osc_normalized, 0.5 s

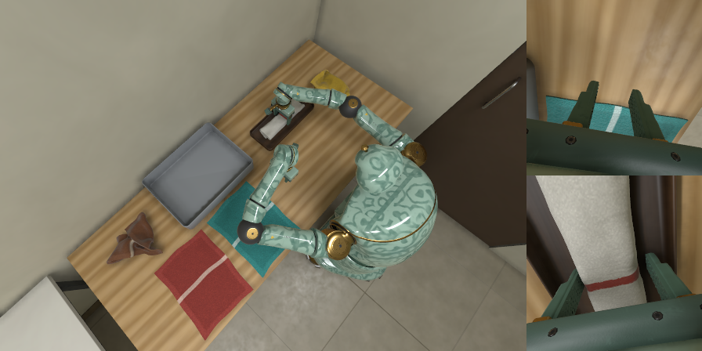R 727 -97 19, 0 -2 -100, 100 2 0, 76. L 489 160 121, -1 2 -100, -100 -1 1, 39. Base. Camera 273 464 1180, 25 -22 -94, -71 -70 -2

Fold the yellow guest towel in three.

[-0.003, -0.003, 0.200, 0.000, 0.000, 0.000, -0.38, 0.000, 0.000, 0.000, 0.000, 0.000, 0.000, 0.29, 0.000, 0.000, 0.000]
